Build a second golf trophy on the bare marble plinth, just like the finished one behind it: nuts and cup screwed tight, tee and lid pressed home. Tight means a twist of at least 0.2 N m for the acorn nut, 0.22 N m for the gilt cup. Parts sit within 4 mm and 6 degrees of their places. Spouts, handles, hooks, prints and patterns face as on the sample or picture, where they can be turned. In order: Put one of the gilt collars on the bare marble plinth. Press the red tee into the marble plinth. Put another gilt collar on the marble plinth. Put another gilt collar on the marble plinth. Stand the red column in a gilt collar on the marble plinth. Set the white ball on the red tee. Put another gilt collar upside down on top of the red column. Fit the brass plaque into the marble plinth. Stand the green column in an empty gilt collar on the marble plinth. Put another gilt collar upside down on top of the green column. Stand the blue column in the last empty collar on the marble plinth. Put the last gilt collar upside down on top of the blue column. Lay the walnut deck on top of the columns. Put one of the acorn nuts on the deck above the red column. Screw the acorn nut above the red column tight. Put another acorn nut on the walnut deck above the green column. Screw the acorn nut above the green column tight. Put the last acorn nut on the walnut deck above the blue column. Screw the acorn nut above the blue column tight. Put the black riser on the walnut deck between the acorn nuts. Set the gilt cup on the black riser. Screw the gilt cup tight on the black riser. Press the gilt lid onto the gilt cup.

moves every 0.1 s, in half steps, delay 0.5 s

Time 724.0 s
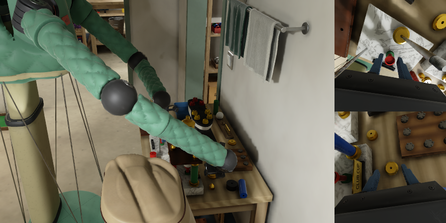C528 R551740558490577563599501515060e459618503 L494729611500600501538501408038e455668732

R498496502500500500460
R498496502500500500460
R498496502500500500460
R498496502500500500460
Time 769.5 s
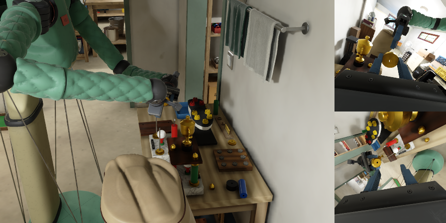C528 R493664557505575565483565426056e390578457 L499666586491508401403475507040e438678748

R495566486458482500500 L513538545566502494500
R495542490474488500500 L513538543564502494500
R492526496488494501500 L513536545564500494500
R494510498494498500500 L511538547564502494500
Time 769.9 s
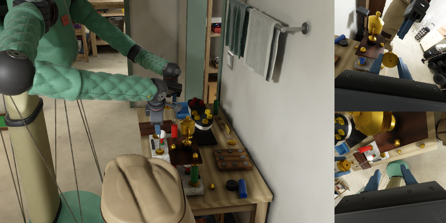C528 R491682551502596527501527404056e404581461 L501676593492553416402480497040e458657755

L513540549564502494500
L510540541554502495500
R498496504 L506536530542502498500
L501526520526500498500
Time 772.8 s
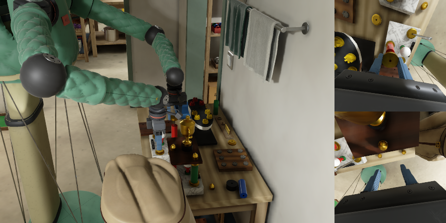C528 R491696548500600500513500401056e415584465 L509702614500600500401500487040e480632737

hold
hold
hold
L496496504
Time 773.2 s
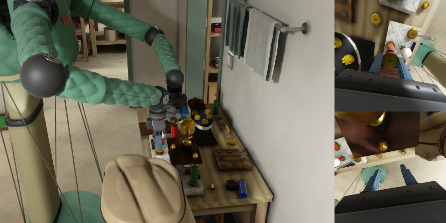C528 R491696548500600500513500401056e415584465 L509704613500600500401500487040e480633736

hold
L498496504
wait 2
L498508502
L498518502
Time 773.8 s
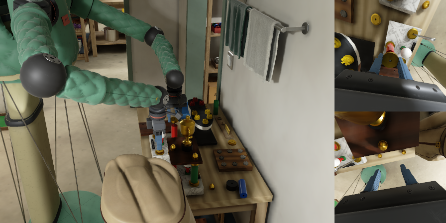C528 R491696548500600500513500401056e415584465 L509704614500600499401500487040e480633736

L498520502
L498516502
L498510502
L498504502500500500515
L496500502
hold
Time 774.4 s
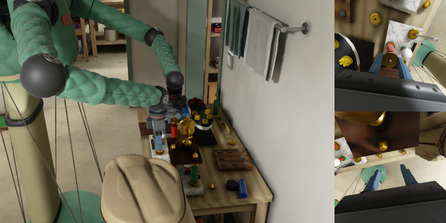C528 R491696548500600500513500401056e415584465 L509707614500600500401500487040e479635736

hold
hold
hold
R497480514500500500530 L498478502
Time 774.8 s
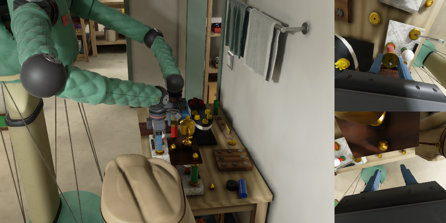C528 R491696548500600500513500401056e415584465 L509710614500600500401500487040e479636736

R500462530 L496460504
R509444552 L491450515e511478509
R520436569 L482450529500498498500e507478524
R533436580 L471454552500496500500e497484544
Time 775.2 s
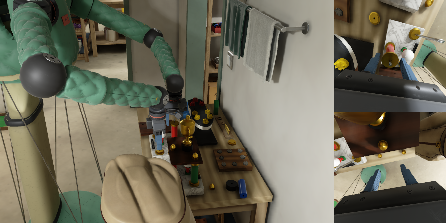C528 R491696548500600500513500401056e415584465 L509710614500600500401500487055e478636736

R543444584 L458464571500494502500e486490561
R551456585 L451472581500492500500e478494573
R555466585500502500500 L445482587500492500500e473498578
R563474582 L441490590500492500500e467498582
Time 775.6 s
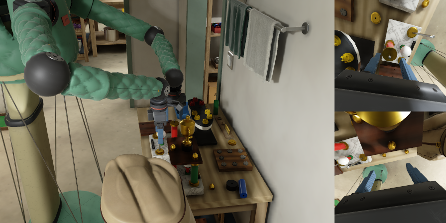C528 R494686558500600500513500401086e421582467 L507701617501600500401501486055e480631740

R563484580 L443494588500492500500
R567494582 L441498592500490502500
R567502580e587510575 L443502590502490502500
R571508578e585510581 L445504589502492502500
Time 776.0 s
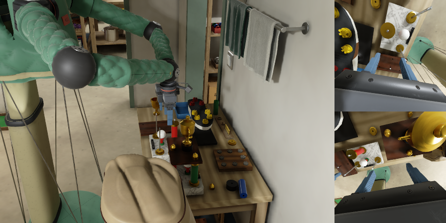C528 R505677576500600500512500401086e438581476 L498695634501600499402501481055e475629758

R573514576e581516585 L445506589500494500500
R568520574500502500500 L454504577500496500500
R568526572 L463502558500496502500
R568532570 L474500538
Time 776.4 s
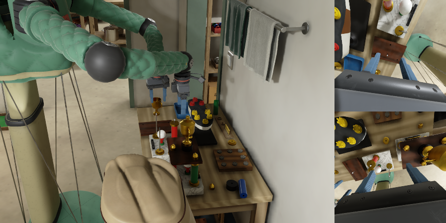C528 R520676593500600500512500401086e457582490 L486695653501600500403500474055e465629777

R568536568e560530593 L483498521
R568542568e556534597 L493498510
R568548566e550540599
R566550562500502498500e544544600 L498498500
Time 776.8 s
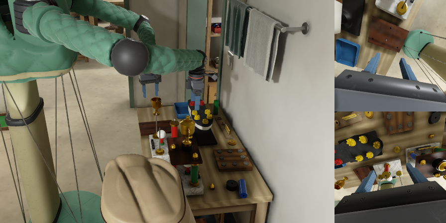C528 R536680609499600500511500401086e472586507 L477696669500600500404500470055e455628793

R564552562e540548604
R562558560e534552606
R559560557e528556609
R559566555e523558613
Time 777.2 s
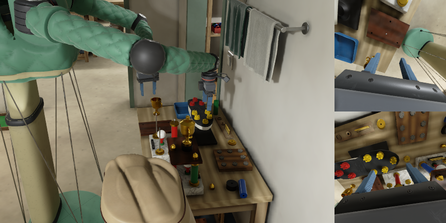C528 R552690624499600500511500401086e483592526 L475696673500600500405500470055e452627796

R557568551e517560617
R553574549e509564622
R549574545e503566626
R538564534500502496500e499560612
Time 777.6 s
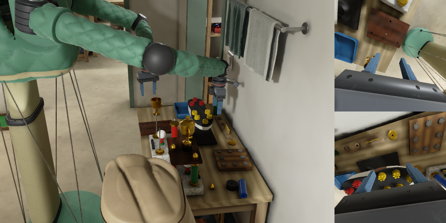C528 R566703637499600500510500401086e491601546 L475696673500600500405500470055e452627796

R525552523e494552595
R515532509e492538569
R504516500
R500504496
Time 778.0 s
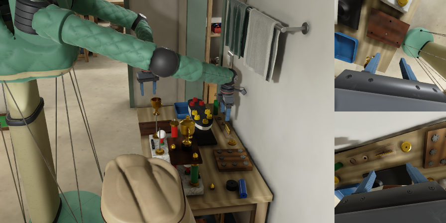C528 R577717647499600500510500401086e493610563 L475696673500600500405500470055e452627796

hold
hold
hold
hold
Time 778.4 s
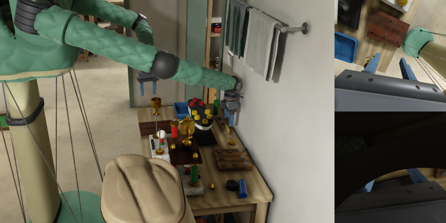C528 R583728652500600500509500400086e493618578 L475696673500600500405500470055e453627795

R498496498
L498500494
hold
hold
